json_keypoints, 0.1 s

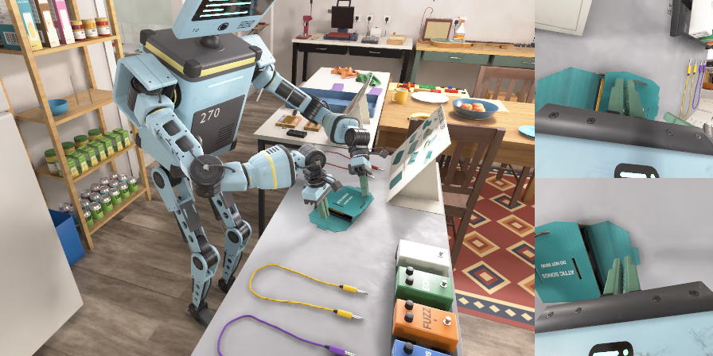R 564 -21 49, 23 15 -96, 1 -99 -15, 5. L 623 172 52, 48 -50 -72, 0 -82 57, 5. Base. Camera 964 -875 716, -51 70 -50, 80 60 0
{"right": {"points": [536.6, -39.2, 164.9, 563.8, -9.0, 51.3, 564.1, -33.8, 47.5]}, "left": {"points": [565.3, 231.3, 139.2, 622.7, 161.4, 59.3, 622.6, 181.7, 45.3]}, "base": [0.0, 0.0, 0.000]}

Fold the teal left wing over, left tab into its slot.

{"right": {"points": [552.0, -45.9, 158.7, 566.6, -27.5, 40.3, 567.4, -55.0, 39.3]}, "left": {"points": [566.0, 230.6, 132.9, 623.0, 160.0, 53.1, 622.8, 183.0, 37.4]}}
